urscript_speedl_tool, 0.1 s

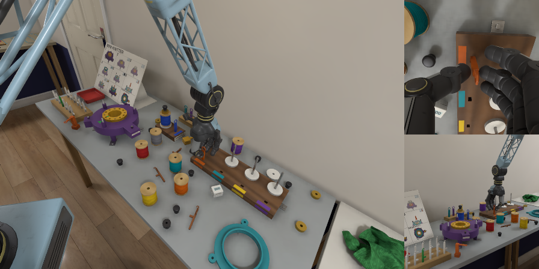R 48 568 590, 4 100 7, 65 -7 76, 11, tips 0 -13 173, 30 26 178, 0 21 175, -30 26 178. Base. Camera 645, 5 63 78, 100 -8 0

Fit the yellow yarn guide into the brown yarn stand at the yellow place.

speedl(in_tool([0.000, 0.000, 0.000, 0.00, 0.00, 0.00]), a=5)
rq_move(215)
set_thumb([0.000, -0.043, 0.011])
set_index([0.000, 0.000, 0.000])
set_middle([0.000, -0.018, 0.009])
set_ring([0.000, 0.000, 0.000])
set_base([0.000, 0.000, 0.00])
